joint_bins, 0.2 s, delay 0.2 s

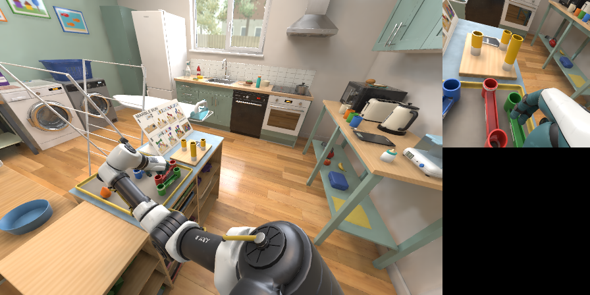R joints 49 2 67 -40 -104 100, 593 -369 910, 26 -9 -96, -31 -95 0, 47, tips 15 15 124, 24 78 125, 6 78 125, -10 40 66, -22 39 59. Torso joints 301. Base. Head -57 31. Camera 76 -79 1420, 42 -72 -55, -84 -54 6

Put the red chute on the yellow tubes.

127 128 118 129 137 135 125 128 128 128 128 128 128 128 128 128 128 128 128 128 128 128 128 128 128 128 128 128
